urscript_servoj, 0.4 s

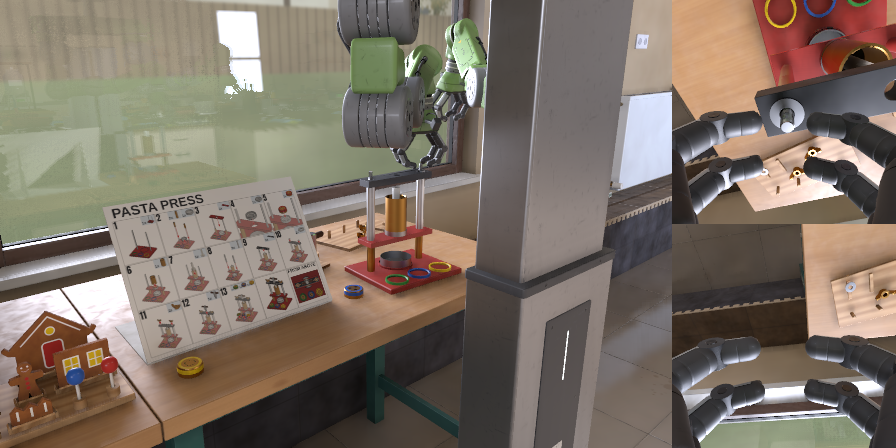R joints 35 16 69 39 129 144 6, 541 -492 342, 23 -4 -97, 10 100 -1, 30, tips 18 -23 130, 18 23 130, -18 23 130, -18 -23 130. L joints -55 -3 85 28 49 -135 -4, 363 -190 257, 5 -3 -100, 32 95 -1, 29, tips 19 23 131, 18 -23 131, -18 -23 131, -18 23 130. Torso joints 829. Base. Camera -588 798 509, 76 -58 -28, -61 -79 -2
servoj([0.6135, 0.2721, 1.1987, 0.6765, 2.2546, 2.5129, 0.1065]) # right
rq_move(195) # right
set_thumb([0.018, -0.023, 0.130]) # right
set_index([0.018, 0.023, 0.130]) # right
set_middle([-0.018, 0.023, 0.130]) # right
set_ring([-0.018, -0.023, 0.130]) # right
servoj([-0.9545, -0.0534, 1.4862, 0.4803, 0.8501, -2.3524, -0.0780]) # left
rq_move(195) # left
set_thumb([0.019, 0.023, 0.131]) # left
set_index([0.018, -0.023, 0.131]) # left
set_middle([-0.018, -0.023, 0.131]) # left
set_ring([-0.018, 0.023, 0.130]) # left
set_torso([0.829])
set_base([0.000, 0.000, 0.0000])

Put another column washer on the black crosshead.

servoj([0.4671, 0.1639, 1.1145, 0.6694, 2.3682, 2.2645, 0.4165]) # right
rq_move(194) # right
set_middle([-0.018, 0.022, 0.131]) # right
servoj([-0.9156, -0.0696, 1.5640, 0.5260, 0.9718, -2.5403, 0.0635]) # left
set_middle([-0.018, -0.022, 0.131]) # left
set_torso([0.828])
set_base([0.000, 0.000, 0.0001])
